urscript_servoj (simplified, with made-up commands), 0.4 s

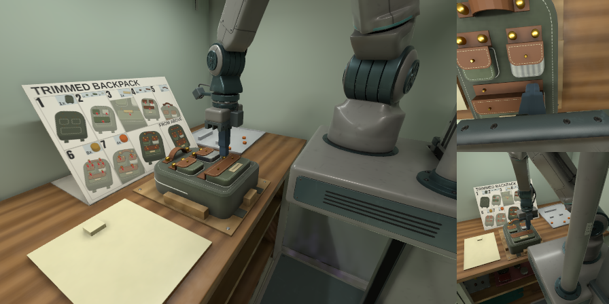R joints -71 33 -51 137 53 32 -25, 363 151 102, 0 0 -100, 2 -100 0, 0. Torso joints 554. Base. Camera 94 587 324, 46 -79 -40, -86 -52 3
servoj([-1.2361, 0.5765, -0.8881, 2.3938, 0.9301, 0.5556, -0.4343])
rq_move(255)
set_torso([0.554])
set_base([0.000, 0.000, 0.0000])

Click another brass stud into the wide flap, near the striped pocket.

servoj([-1.2131, 0.5892, -0.8598, 2.3941, 0.9563, 0.5412, -0.4562])
rq_move(254)
